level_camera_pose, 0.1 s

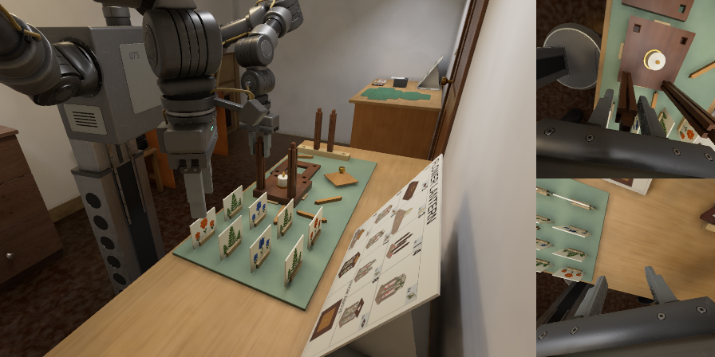R -101 226 377, 0 100 0, 4 0 -100, 58. L -28 345 842, 0 100 0, 88 0 -48, 38. Base. Camera 1312, 0 46 89, 100 1 0
R475557344500600500504500400058 L493586461500600500588500452038 B500500500

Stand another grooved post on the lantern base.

L493584460
